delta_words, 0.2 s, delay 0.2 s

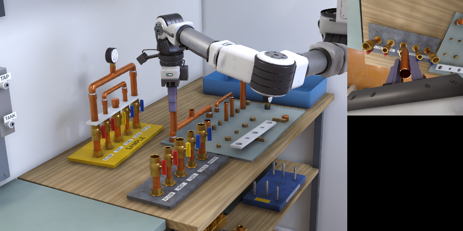R -21 532 1531, 0 100 1, 10 -1 100, 21. Base. Camera 756, -1 34 94, 100 4 0

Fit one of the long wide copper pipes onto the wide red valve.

R left 37 up 9 near 90 tipaway 0 close 21
